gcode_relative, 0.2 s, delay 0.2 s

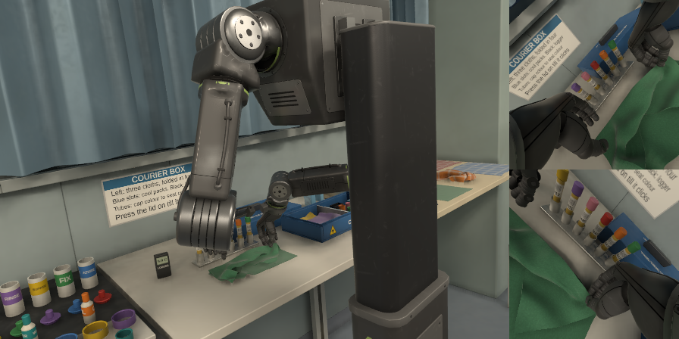R 364 -88 25, -21 0 -98, 98 0 -21, 0, tips 15 37 101, 17 50 105, 3 49 104, -11 46 102, -23 47 92. L 370 91 61, 2 -1 -100, -96 29 -2, 31, tips 12 -18 104, 17 -61 105, 3 -61 105, -11 -62 102, -23 -63 92. Base. Camera -464 632 473, 76 -63 -19, -65 -75 -10

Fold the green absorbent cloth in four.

T1 G91 G1 X-0.1 Y-0.4 Z0.0 A0.0 B0.0 C0.0 S0.2
T2 G91 G1 X4.2 Y0.1 Z-10.0 A-0.2 B0.3 C3.6 S31.1
